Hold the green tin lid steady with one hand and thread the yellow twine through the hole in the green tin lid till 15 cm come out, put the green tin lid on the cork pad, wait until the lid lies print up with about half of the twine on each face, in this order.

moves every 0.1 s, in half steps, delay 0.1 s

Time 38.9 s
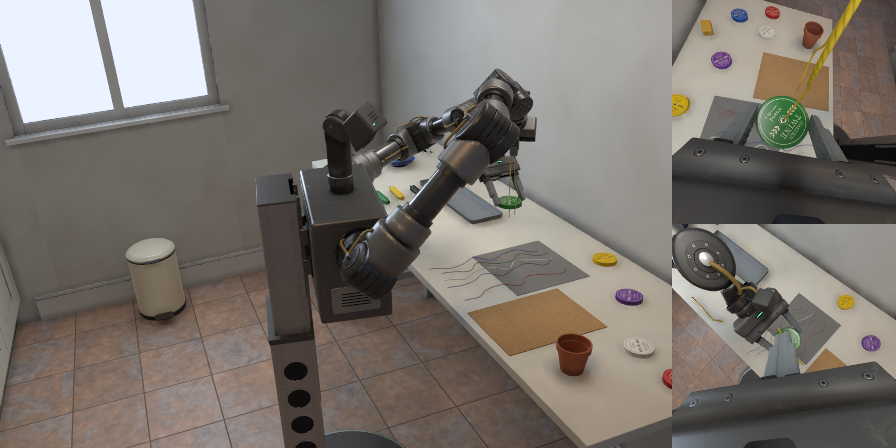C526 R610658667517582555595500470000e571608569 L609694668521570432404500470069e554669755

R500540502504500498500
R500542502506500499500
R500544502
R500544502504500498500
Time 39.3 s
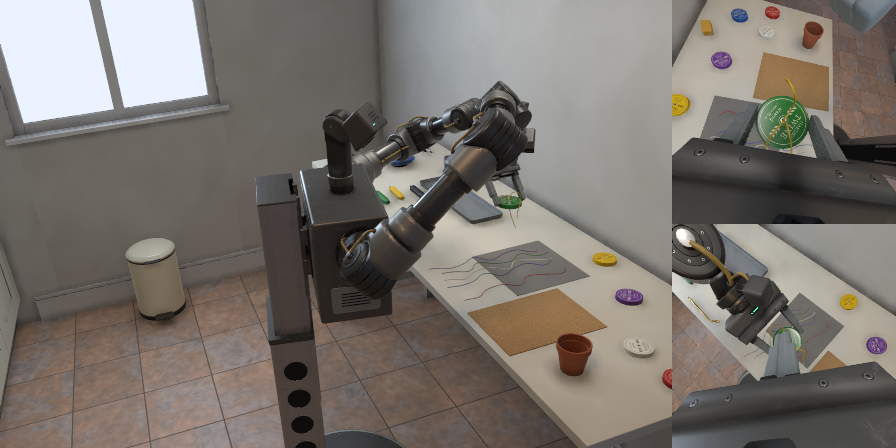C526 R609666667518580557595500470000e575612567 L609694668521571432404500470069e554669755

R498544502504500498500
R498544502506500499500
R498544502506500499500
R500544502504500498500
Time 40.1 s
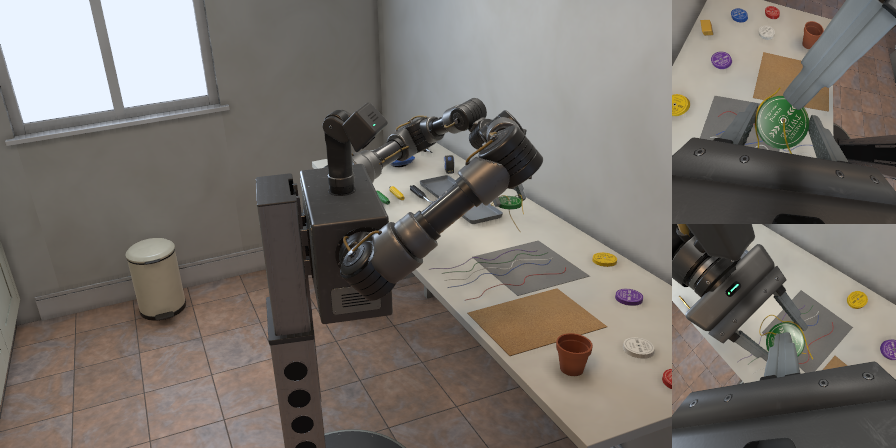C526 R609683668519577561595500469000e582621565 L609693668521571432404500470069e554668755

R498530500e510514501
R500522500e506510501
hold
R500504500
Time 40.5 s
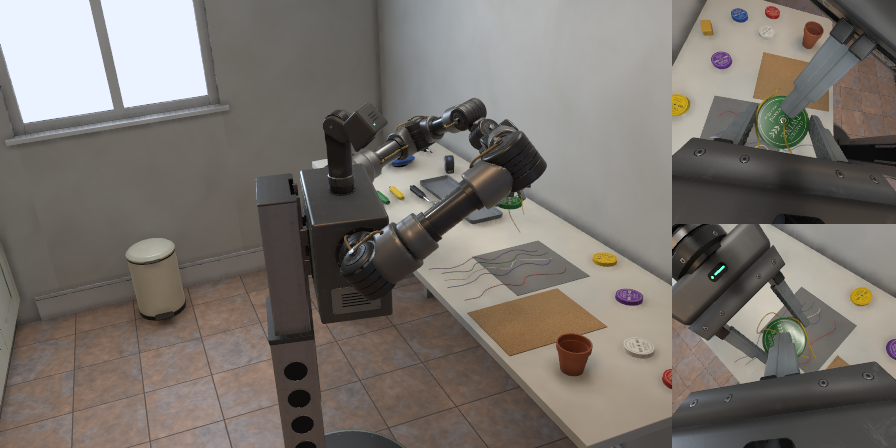C526 R609688668519577561595500469000e584623565 L609694668521571432404500470069e554668755

hold
hold
hold
hold
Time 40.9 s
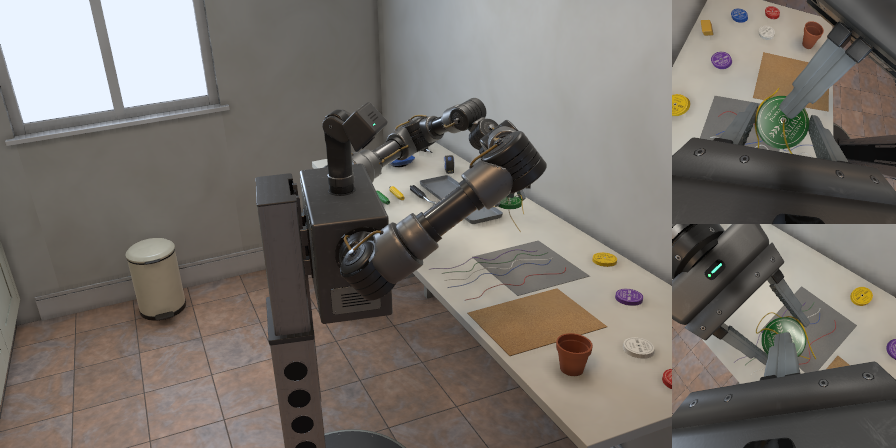C526 R609688668519577561595500469000e584623565 L609694668521570432404500470069e554668755

hold
hold
hold
hold
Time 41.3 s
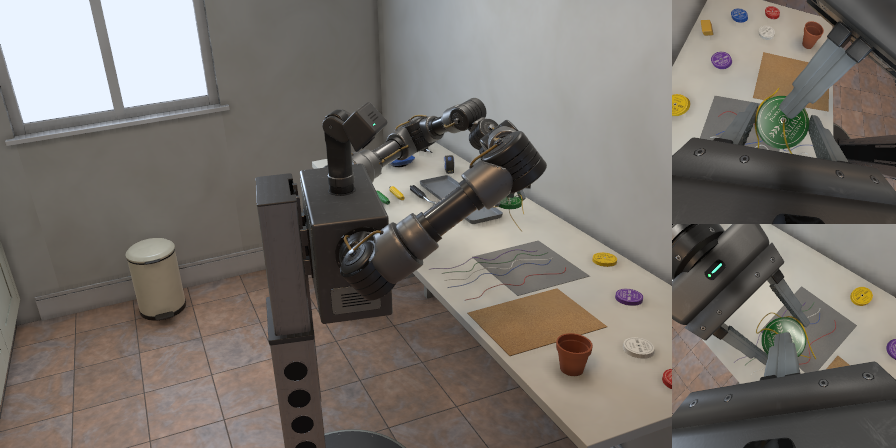C526 R609688668519577561595500469000e584623565 L609694668521570432404500470069e554668755

hold
hold
hold
hold
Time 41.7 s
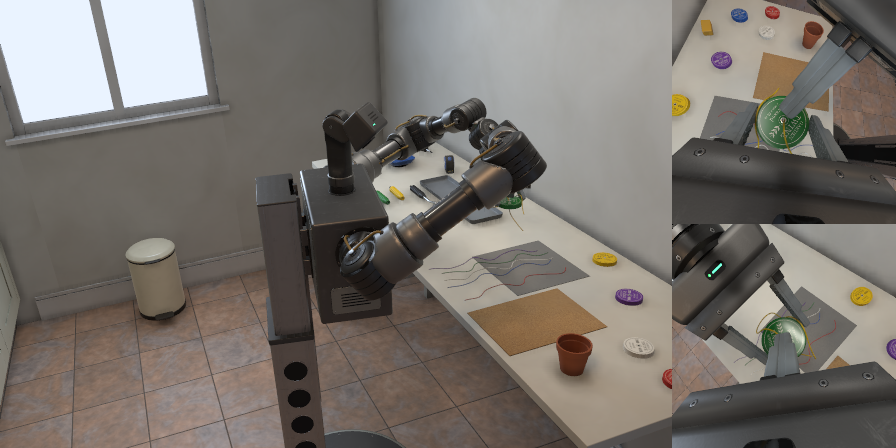C526 R609688668519577561595500469000e584623565 L609694668521570432404500470069e554668755

hold
hold
hold
hold
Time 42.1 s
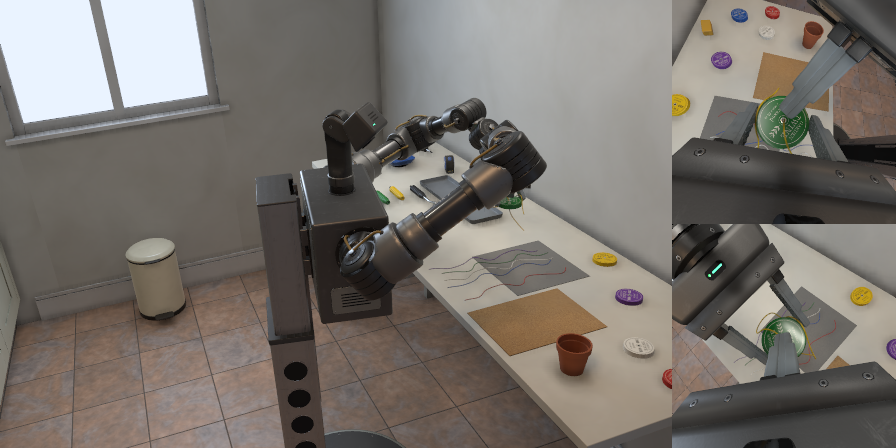C526 R609688668519577561595500469000e584623565 L609694668521571432404500470069e554668755

hold
hold
hold
hold
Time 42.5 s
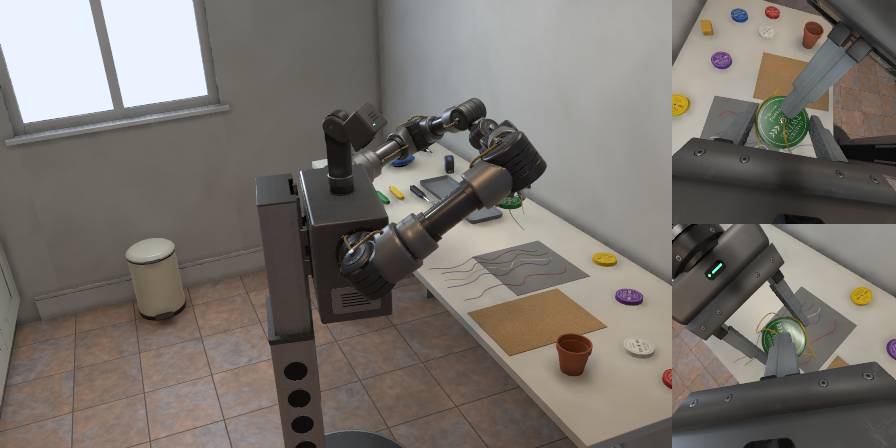C526 R609688668519577561595500469000e584623565 L609694668521570432404500470069e554668755

hold
hold
hold
R497500492
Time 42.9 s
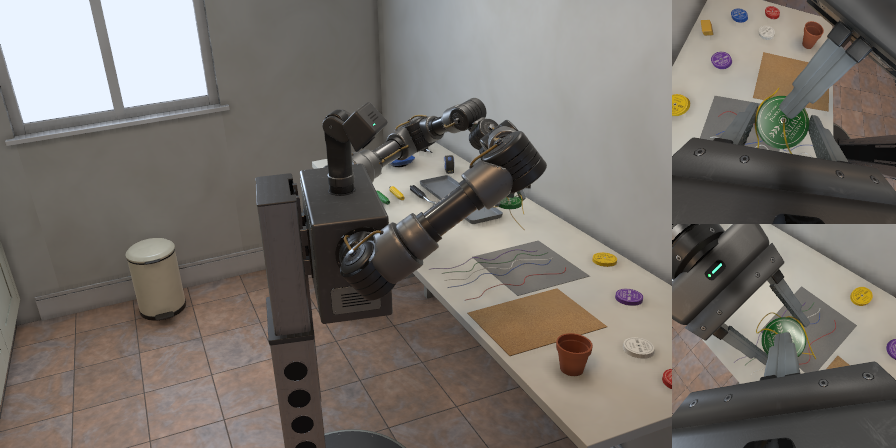C526 R609688668519577561595500469000e584623565 L609694668521570432404500470069e554668755

R492498479
R486496460
R484498446502500500514
R481504437506498499509
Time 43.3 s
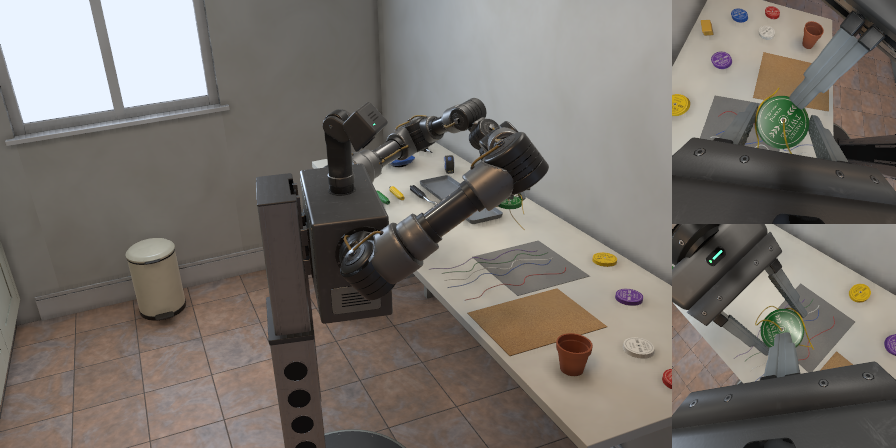C526 R607687662520577561595500469000e584622558 L609694668521570432404500470069e554668755

R483512436510498497515
R489524440519498494500
R494536447527500493516
R497546453533500490500e525578404
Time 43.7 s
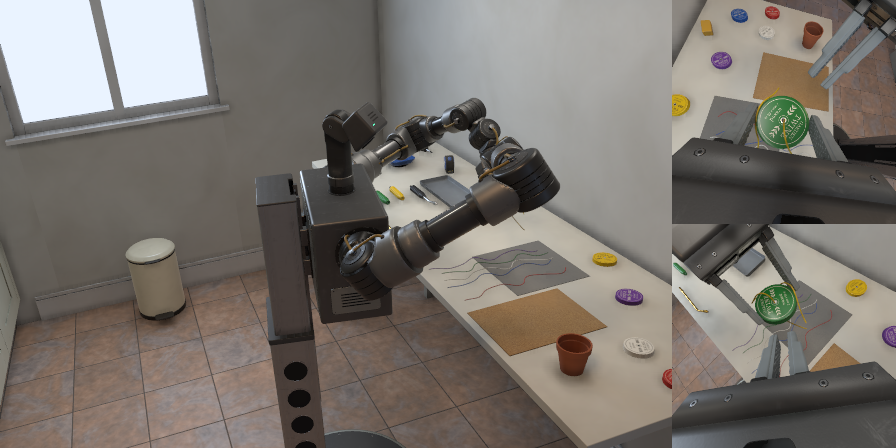C526 R605690652521570568595500470019e585626546 L609694668521570432404500470069e554668755

R499550458535500490511
R499554472535498490500
R501556488531498489505
R505558507525498491500
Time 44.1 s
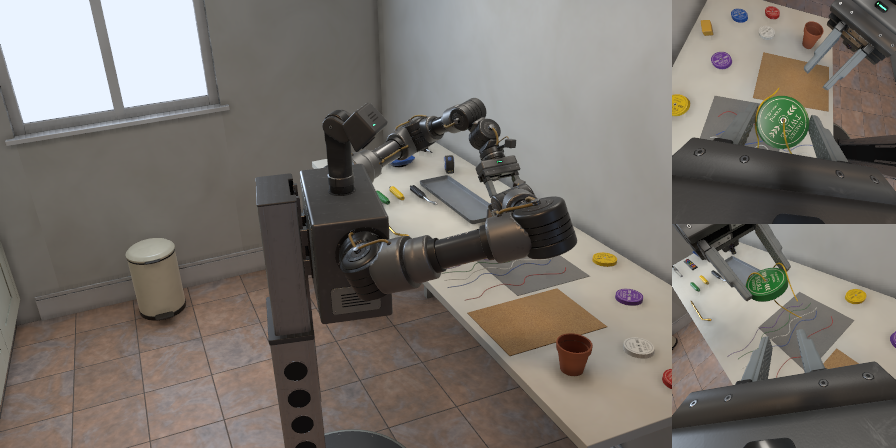C526 R604701645526549583595500470040e592649526 L609694668521571432404500470069e554668755

R508554519521500494500
R506544521517500496500
R502528514510500497500
R499514506
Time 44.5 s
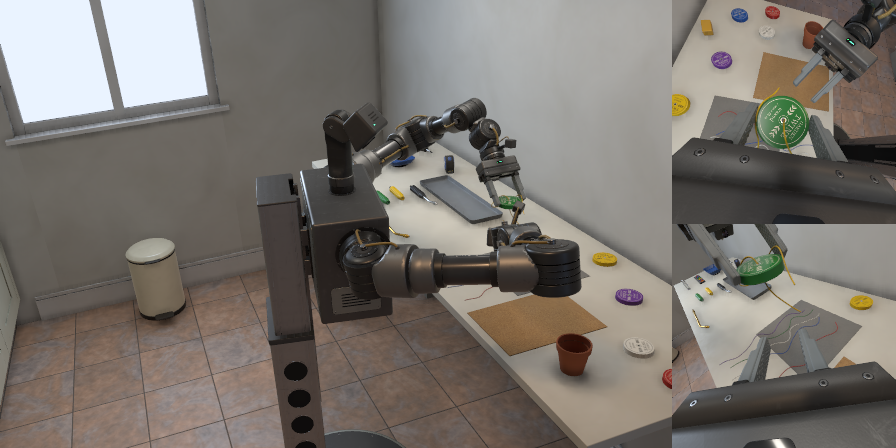C526 R606710648527539588595500470040e595666525 L610694668521571432404500470069e554668755

hold
R500500500
hold
hold
hold
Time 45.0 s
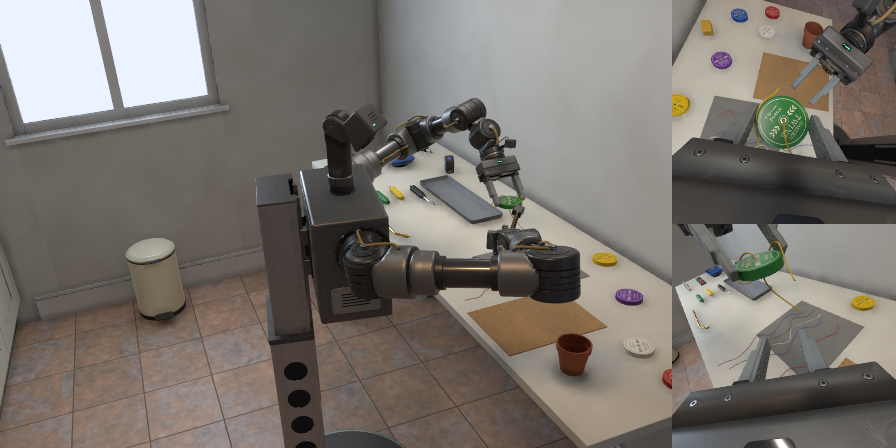C526 R606711648527538588595500470040e595667525 L609694668521570432404500470069e554668755

hold
hold
hold
R504498504500498496503
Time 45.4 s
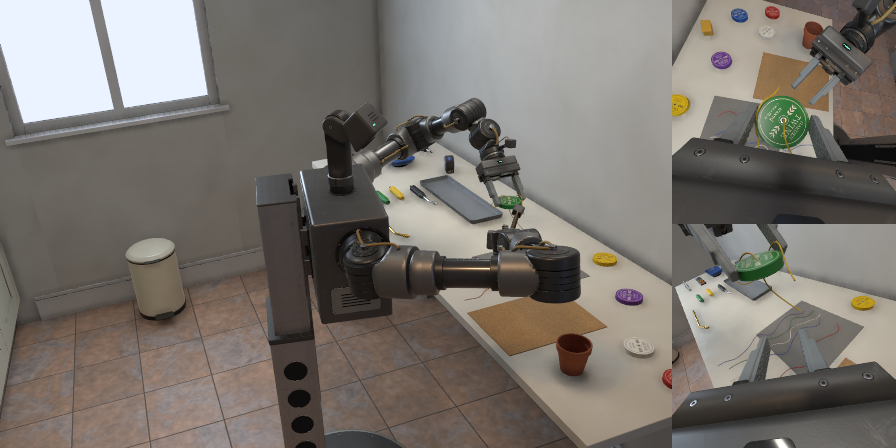C526 R606711648527538588595500470040e595667525 L609694668521571432404500470069e554668755

R507494509499496490504
R512490515494492481500e504484517
R518488522491488473500e505478525
R521486529489486469500e507476531
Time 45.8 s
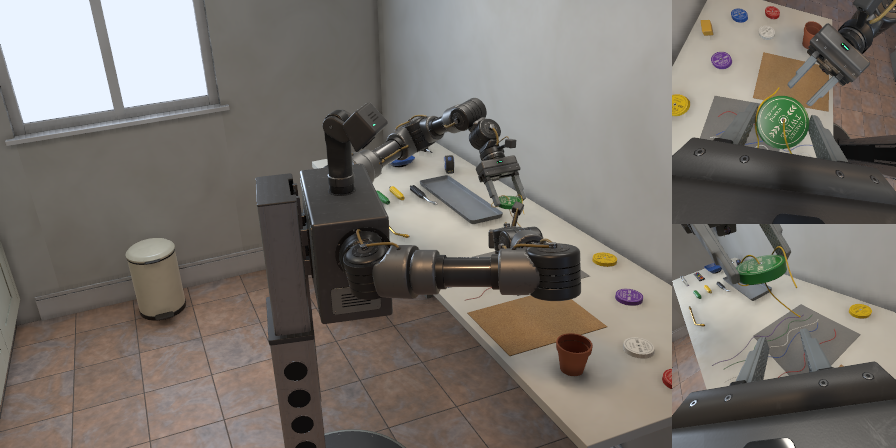C526 R608709651527538589596489475044e596665528 L609694668521571432404500470069e554668755

R525486529491486469500
R523488531493490473500
R519494530494492481500
R514500534497496490500
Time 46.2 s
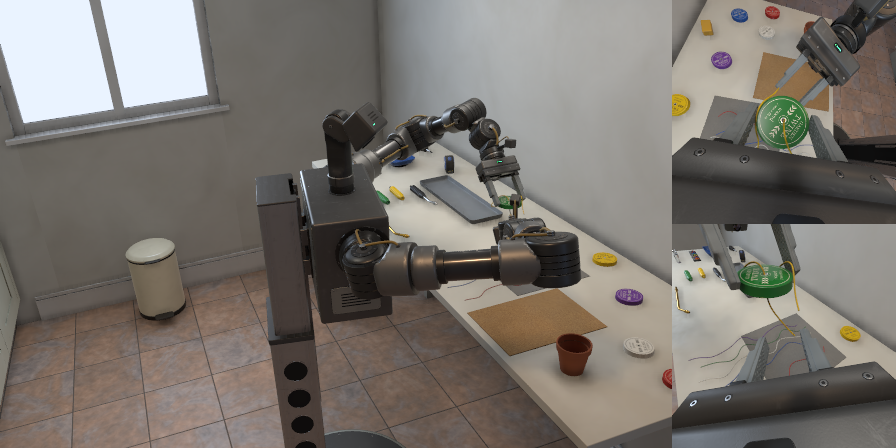C526 R612707657527537589594470484044e597663534 L609694668521571432404500470069e554668755

R514502536498498496500
R510508535
R509506531
R507506523
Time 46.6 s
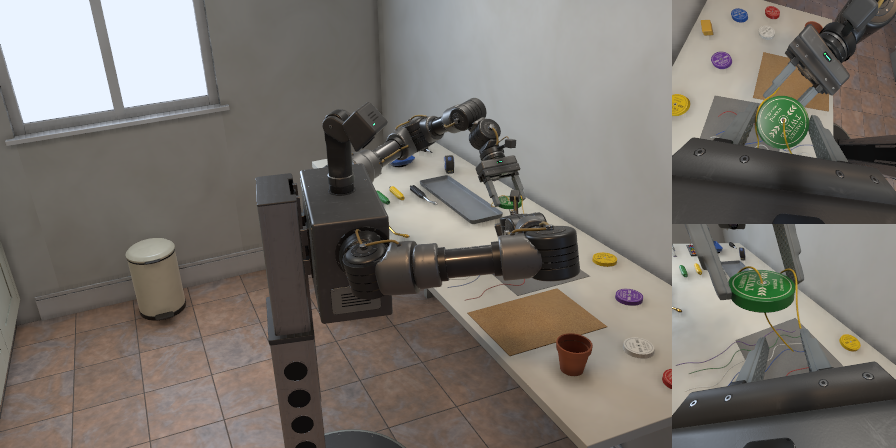C526 R615708663527538589594469485044e599664541 L609694668521571432404500470069e554668755

R504502515
R501502506
R500500502
hold
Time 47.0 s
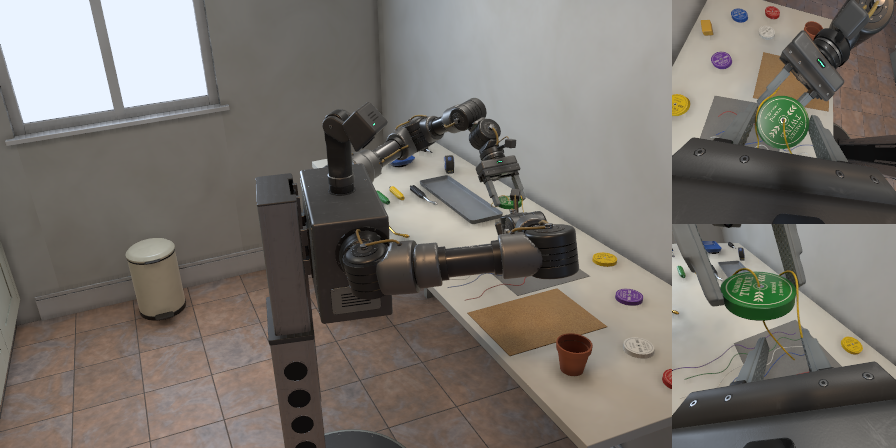C526 R615709665527538589594469485044e599664543 L609694668521571432404500470069e554668755

R500500500500500500460
R500500500500500500460
R500500500500500500460
R500500500500500500468
hold
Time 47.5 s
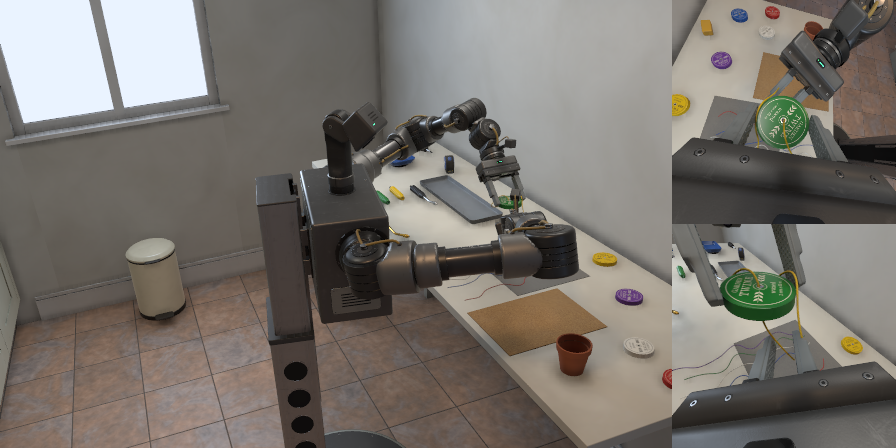C526 R615709665527538589594469485017e599664543 L609694668521570432404500470069e554668755

hold
hold
hold
hold
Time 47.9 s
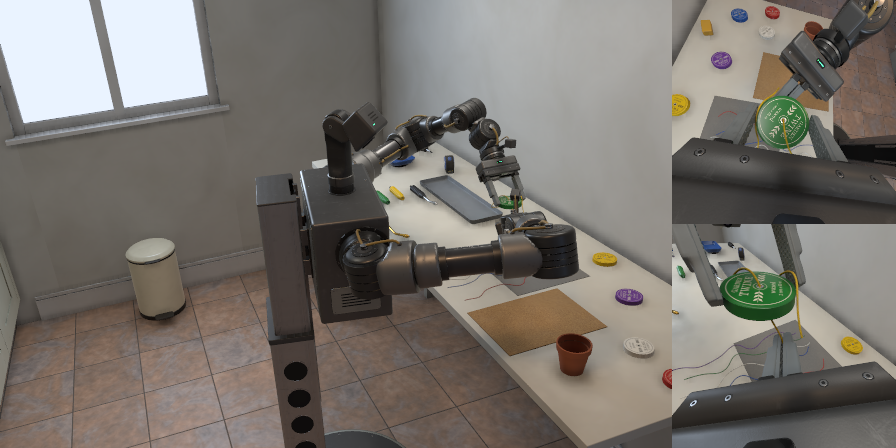C526 R615709665527538589594469485000e599664543 L609694668521571432404500470069e554668755

hold
hold
hold
hold
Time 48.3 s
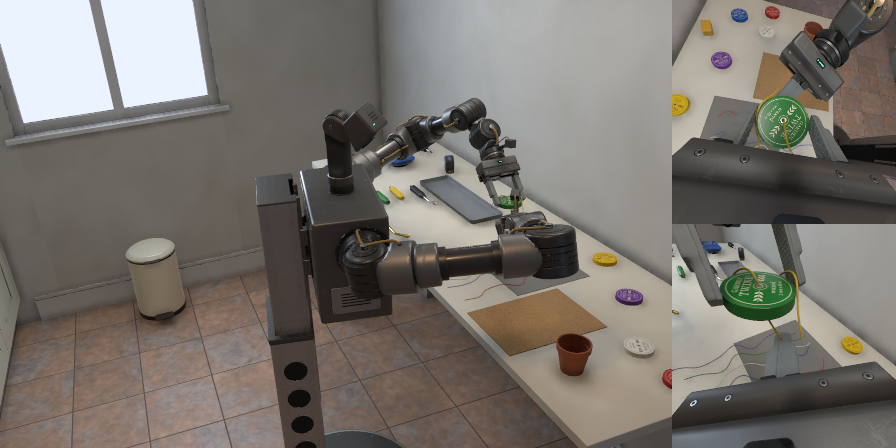C526 R615709665527538589594469485000e599664543 L609694668521571432404500470069e554668755

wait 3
R498504498
R498508496
R499516494500502504500
R499520492501502506500
R499528492501504506500
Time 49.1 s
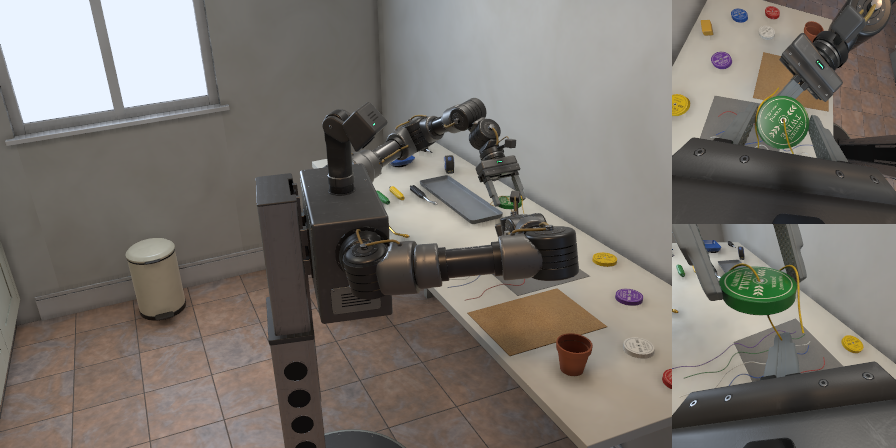C526 R615711665527538588594470484000e599666542 L609694668521571432404500470069e554668755

R499532490501504506500e501522492
R499534488501504508500e501520494
R499534488501504508500
R499536488501502508500
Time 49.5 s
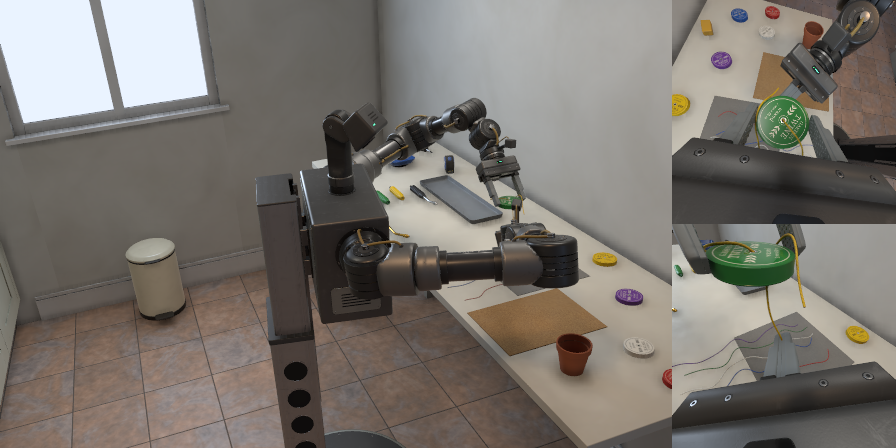C526 R615717663528539588595475481000e599671541 L609694668521570432404500470069e554668755

R499538488501502508500
R499536488501504508500
R499536488501504508500
R499534488501504508500
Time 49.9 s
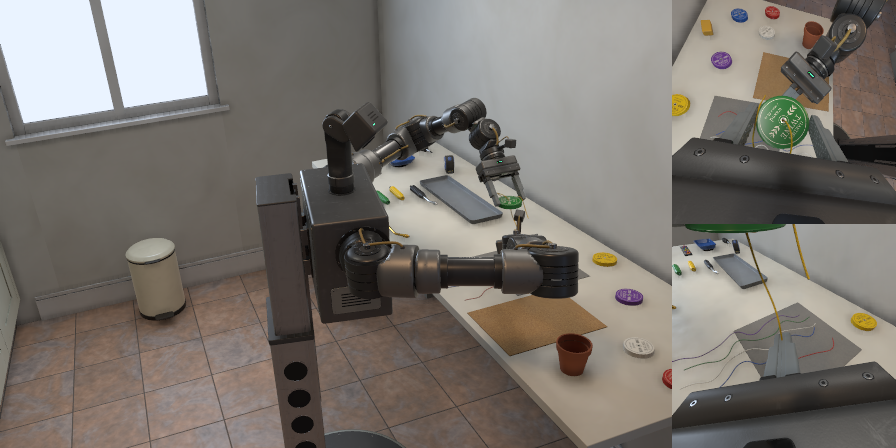C526 R615724660527540588596480479000e599676539 L609694668521571432404500470069e554668755

R499534488501504508500
R499532490501504508500
R499528492501502506500
R499520494
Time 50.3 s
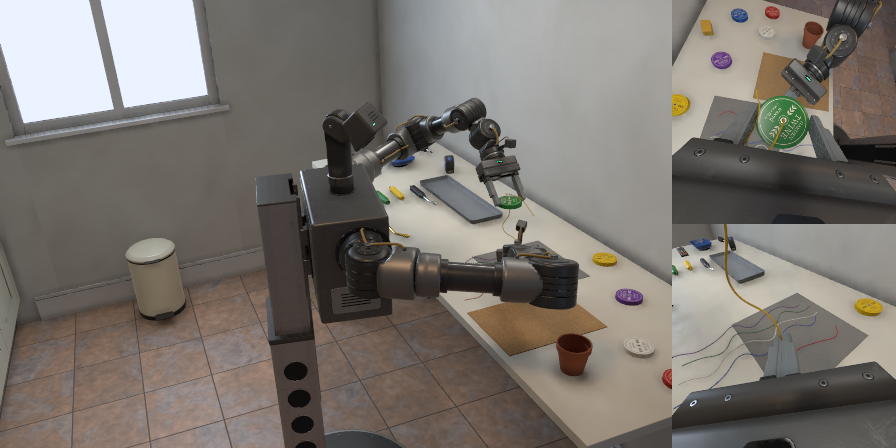C526 R615731658527540587596486477000e599682537 L609694668521571432404500470069e554668755

R498512496500500502500
R500506498500502502500
R500502498
hold
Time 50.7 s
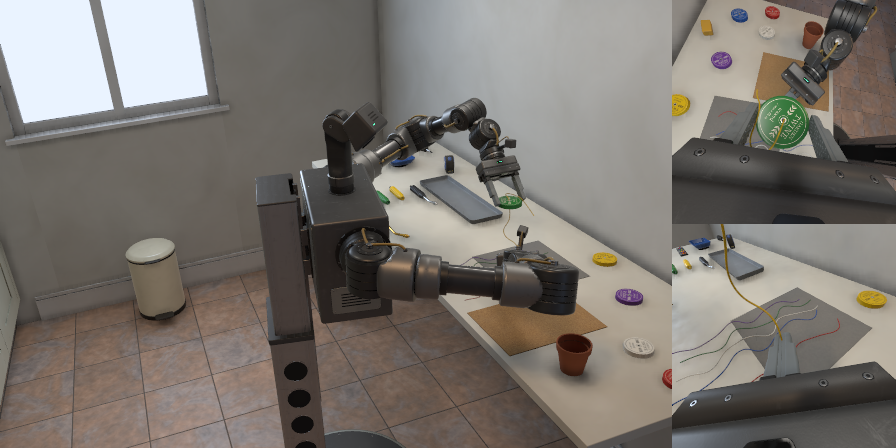C526 R615733657527541587596487476000e599683537 L609694668521571432404500470069e554668755

hold
hold
hold
hold
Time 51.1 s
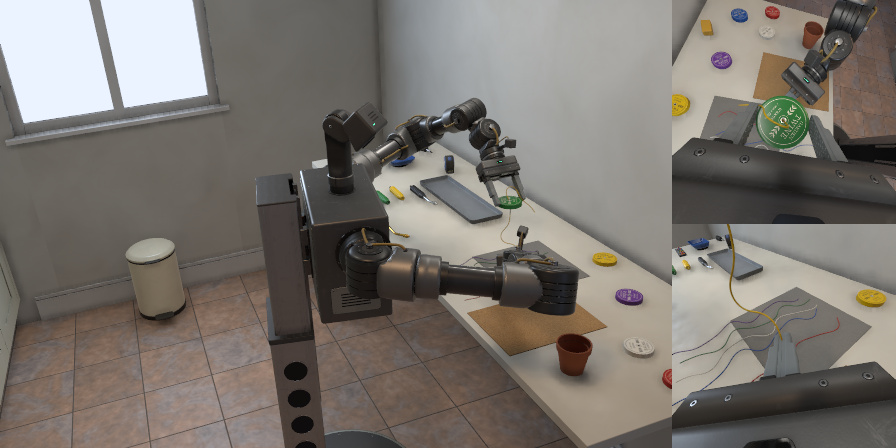C526 R615733657527541587596487476000e599683537 L609694668521571432404500470069e554668755

hold
hold
hold
hold
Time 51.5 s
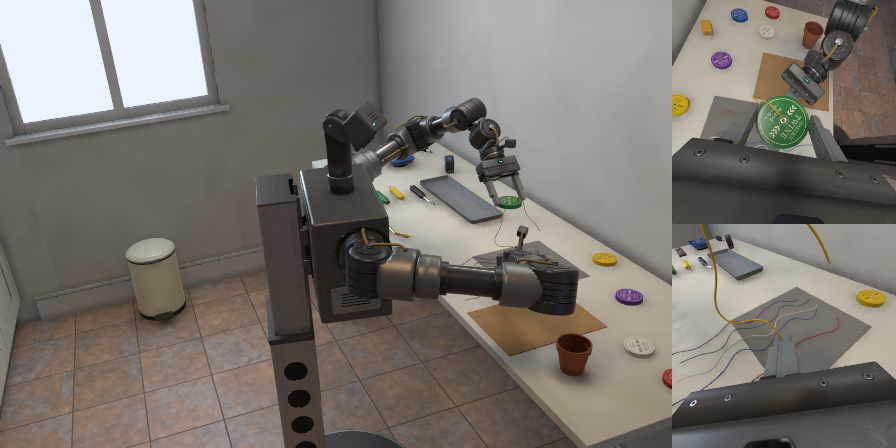C526 R615733657527541587596487476000e599683537 L609694668521571432404500470069e554668755

hold
hold
hold
hold
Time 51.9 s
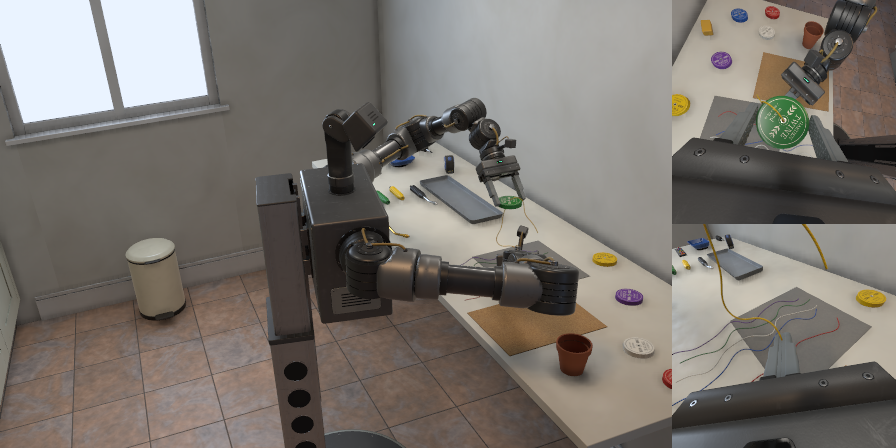C526 R615733657527541587596487476000e599683537 L609694668521571432404500470069e554668755

hold
hold
hold
hold
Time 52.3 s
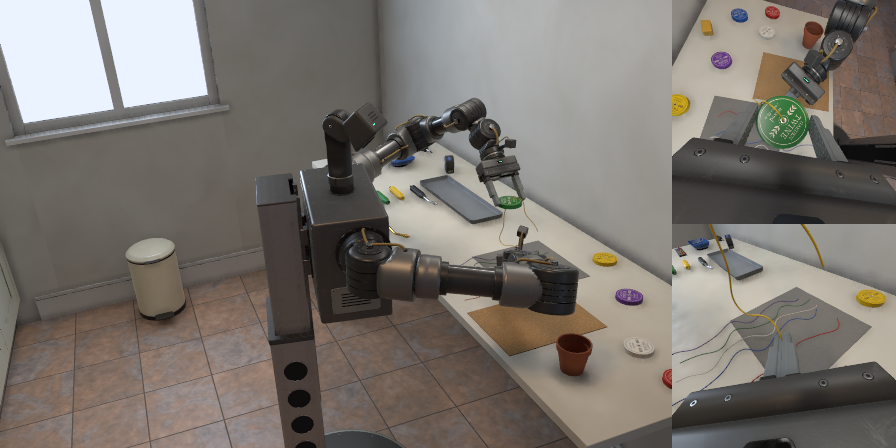C526 R615733657527541587596487476000e599683537 L609694668521571432404500470069e554668755

hold
hold
hold
hold
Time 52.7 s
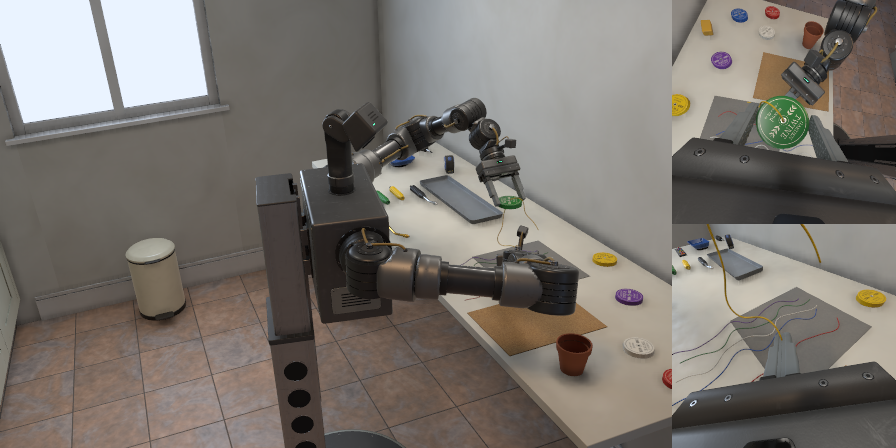C526 R615733657527541587596487476000e599683537 L609694668521571432404500470069e554668755

hold
hold
hold
hold
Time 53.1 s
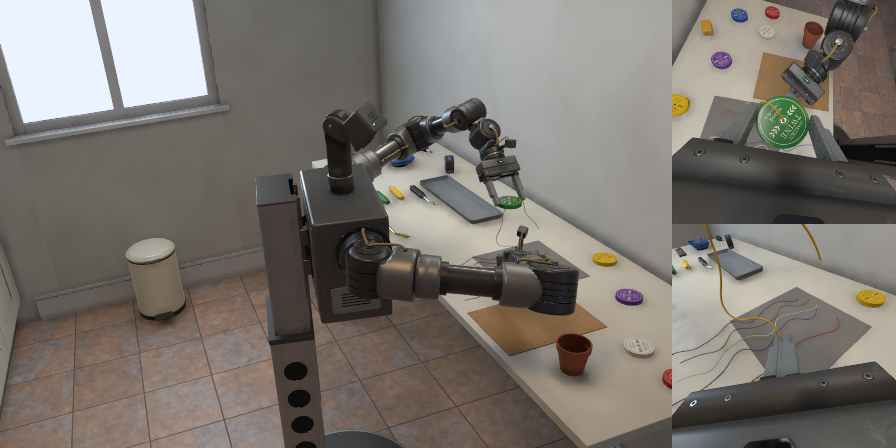C526 R615733657527541587596487476000e599683537 L609694668521571432404500470069e554668755

hold
hold
hold
hold
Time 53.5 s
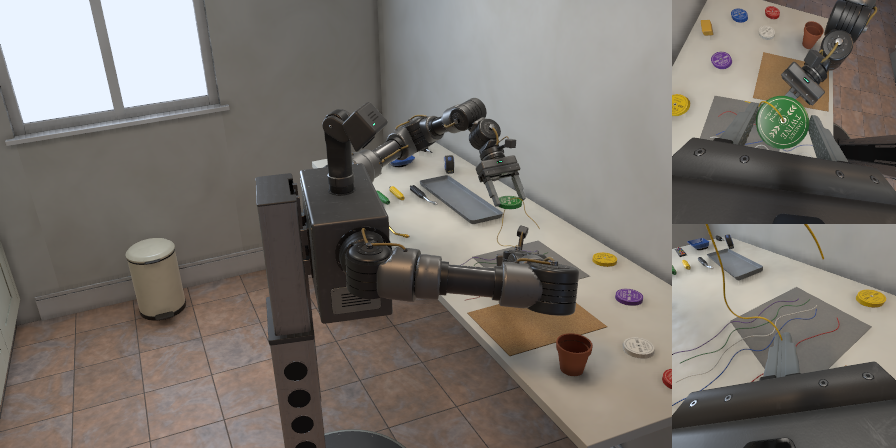C526 R615733657527541587596487476000e599683537 L609694668521571432404500470069e554668755

hold
hold
hold
hold
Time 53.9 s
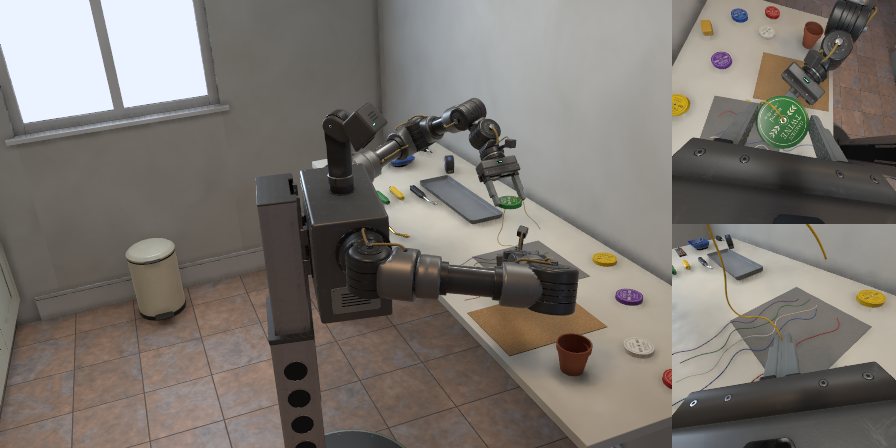C526 R615733657527541587596487476000e599683537 L609694668521571432404500470069e554668755

hold
hold
hold
hold
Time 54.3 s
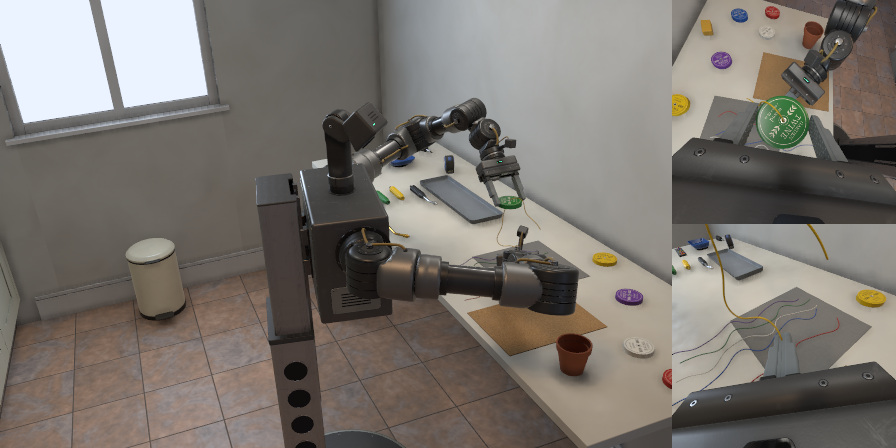C526 R615733657527541587596487476000e599683537 L609694668521571432404500470069e554668755

hold
hold
hold
hold
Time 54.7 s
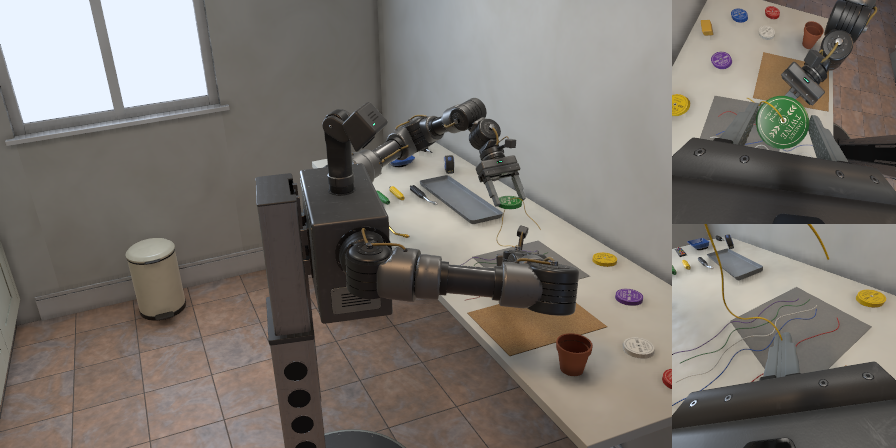C526 R615733657527541587596487476000e599683537 L609694668521571432404500470069e554668755

hold
hold
hold
hold
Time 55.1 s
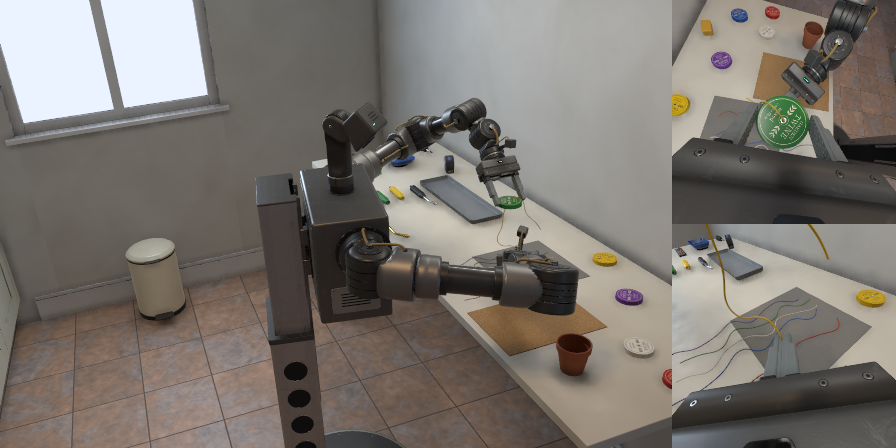C526 R615733657527541587596487476000e599683537 L609694668521571432404500470069e554668755

hold
hold
hold
hold
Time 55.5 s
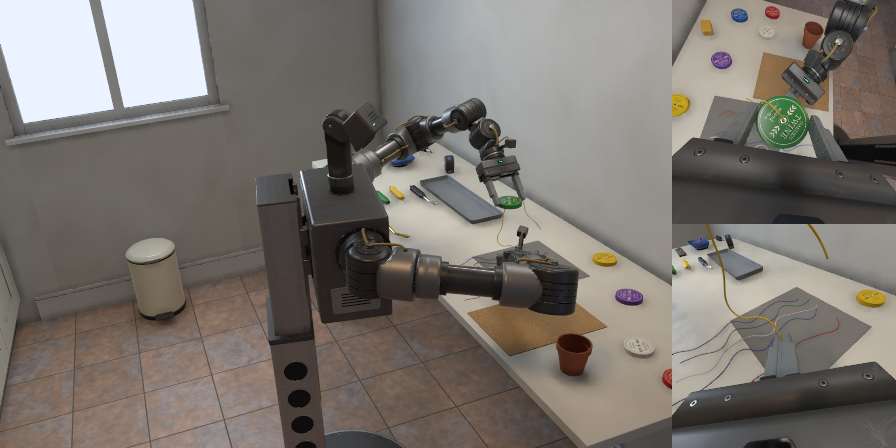C526 R615733657527541587596487476000e599683537 L609694668521571432404500470069e554668755

R500500500500500500530
hold
hold
hold
hold
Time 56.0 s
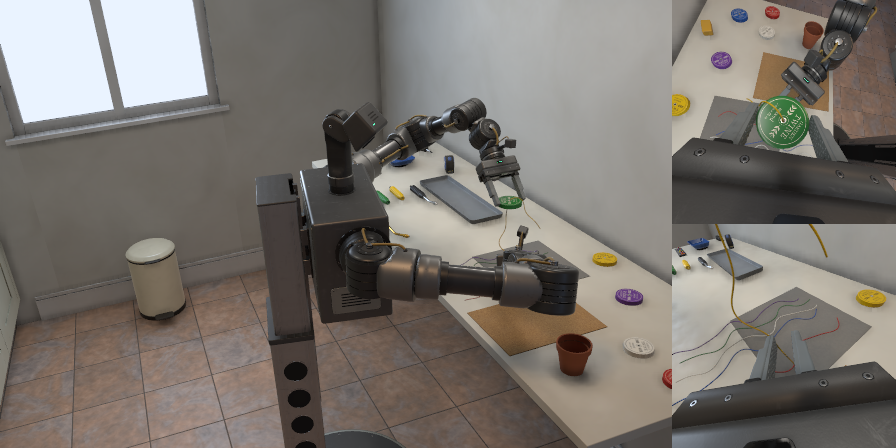C526 R615733657527541587596487476030e599683537 L609694668521571432404500470069e554668755

R497496494
R494490481e496488481
R488480460e492476463
R483472438500500502500
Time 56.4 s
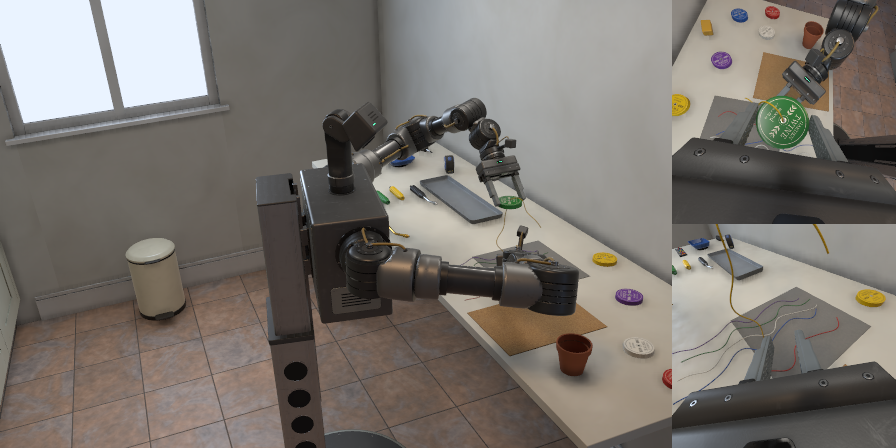C526 R614732655527541587596487476030e598681534 L609694668521570432404500470069e554667755

R479470417497504506500
R481462403495508508500
R482462391493512509500 L503500494500498500500
R481462385490514513500e450436406 L507502489500496500500
